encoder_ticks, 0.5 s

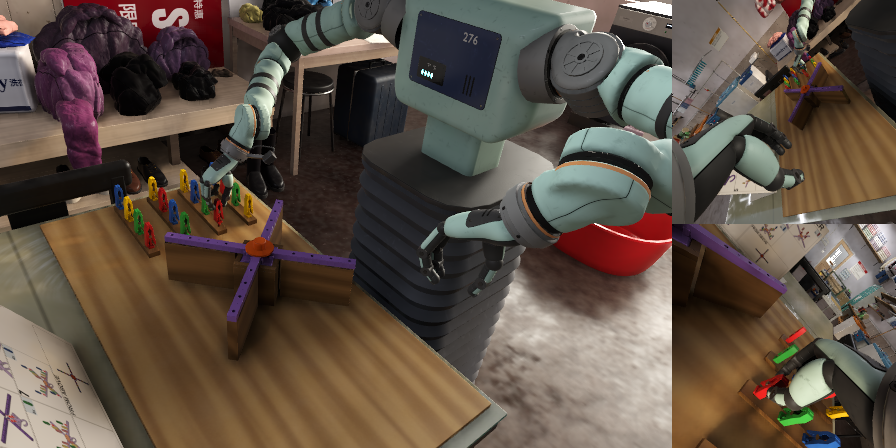R joints 14 65 -47 113 34 -59 80, 393 -314 83, 0 0 -100, 100 -1 0, 6, tips 13 26 104, 14 51 105, 5 37 57. L joints 38 87 -33 103 142 -78 -28, 416 336 341, 0 -1 -100, -34 94 -1, 31, tips 12 -18 104, 18 -61 105, 4 -62 105. Torso joints 359. Base. Camera 831 577 703, -56 -62 -55, -78 62 9
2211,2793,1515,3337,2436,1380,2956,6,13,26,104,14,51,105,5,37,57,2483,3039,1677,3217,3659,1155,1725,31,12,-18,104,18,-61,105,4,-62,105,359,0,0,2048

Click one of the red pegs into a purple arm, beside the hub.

2303,2811,1509,3479,2573,1262,2916,0,14,33,102,15,43,103,6,38,53,2483,3039,1676,3216,3659,1155,1725,31,12,-18,104,18,-60,105,4,-62,105,359,0,0,2048
